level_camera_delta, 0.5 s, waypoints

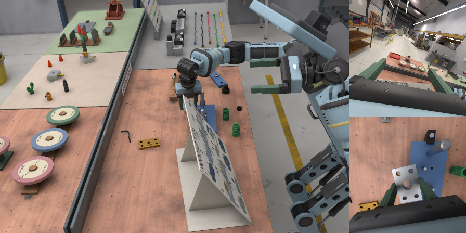R 2 912 1507, -3 99 17, 98 0 20, 56. L 191 501 965, -99 7 15, 14 -16 98, 110. Base. Camera 1013, -4 54 84, 100 7 0

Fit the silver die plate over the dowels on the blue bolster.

R543508501500519500488 L500500500 B500500500
